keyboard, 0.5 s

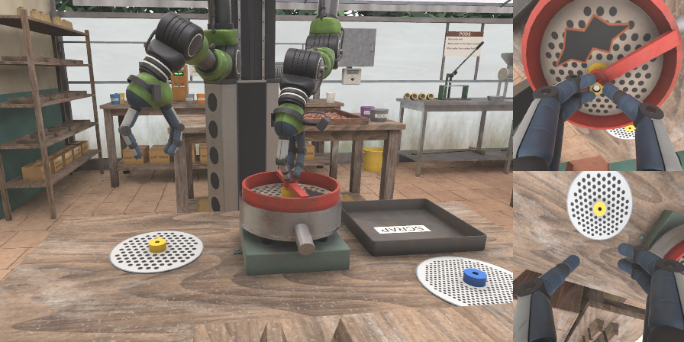R -212 156 765, 0 100 0, 83 0 56, 50, tips 0 -34 146, 12 33 147, -12 33 147. L 74 218 814, 3 100 7, -46 7 -88, 7, tips 0 13 145, 12 -12 146, -12 -10 146. Base. Camera 1189, 0 26 97, 100 0 0

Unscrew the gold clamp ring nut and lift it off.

L> a1 r2 w1 e19 z9 thumb 0 15 5 index 0 -11 3 middle 0 -11 3
